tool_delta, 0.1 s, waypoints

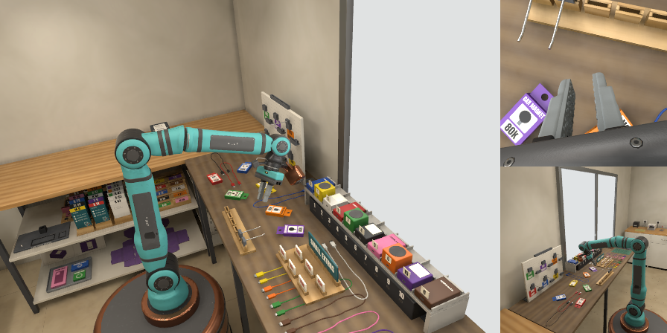R -37 827 1231, -36 86 -35, -70 0 72, 20. Camera 1759, -5 48 88, 99 11 0

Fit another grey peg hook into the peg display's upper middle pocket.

R553469572475501543500
